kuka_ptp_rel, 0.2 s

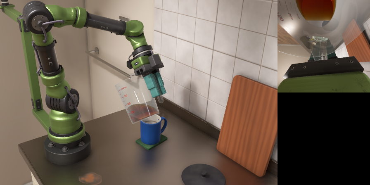R joints -30 -20 -42 124 -77 84 59, 239 -227 265, 2 -60 -80, 97 20 -13, 22. Camera -340 -934 698, 52 74 -43, 82 -58 0

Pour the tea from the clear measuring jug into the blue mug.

PTP_REL {A1 0.57, A2 7.70, A3 -7.05, A4 0.44, A5 1.62, A6 -10.18, A7 10.91}
GRIP(0.0)
